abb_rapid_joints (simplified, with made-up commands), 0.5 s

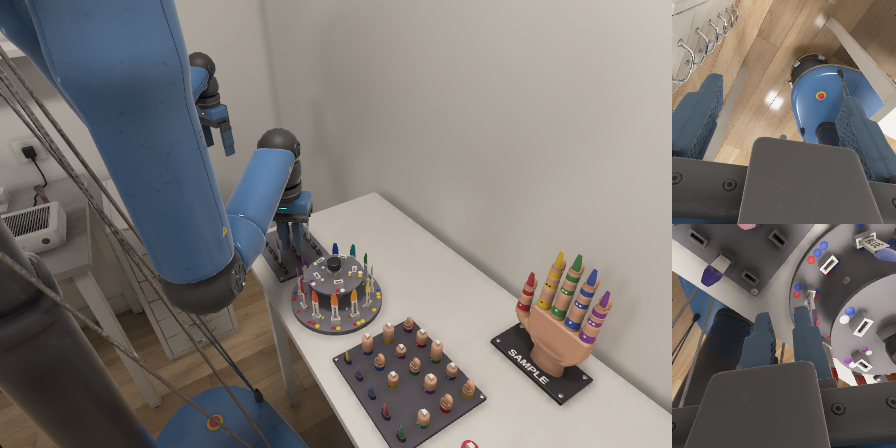R joints -35 -6 107 0 -101 0, 341 -34 113, 0 0 -100, 58 -82 0, 18. L joints 30 11 98 0 -109 -25, 444 425 173, 0 0 -100, 9 -100 0, 94. Torso joints 814. Base. Camera -40 -596 634, 55 60 -58, 71 -70 -5
T_ROB_R: MoveAbsJ [-34.9,-5.9,106.7,0.1,-100.8,-0.3], v10, fine, tool0;
T_ROB_R: g_MoveTo 18.2;
T_ROB_L: MoveAbsJ [29.9,11.2,97.6,-0.1,-108.7,-25.0], v10, fine, tool0;
T_ROB_L: g_MoveTo 93.7;
Set_torso [813.9];
Set_base [0.0,0.0,0.0];

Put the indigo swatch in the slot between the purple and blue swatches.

T_ROB_R: MoveAbsJ [-43.3,0.4,99.6,0.2,-100.0,-30.6], v150, fine, tool0;
T_ROB_L: MoveAbsJ [29.8,11.1,97.7,-0.1,-108.8,-24.9], v10, fine, tool0;
T_ROB_L: g_MoveTo 94.0;
Set_base [-0.1,0.0,0.0];
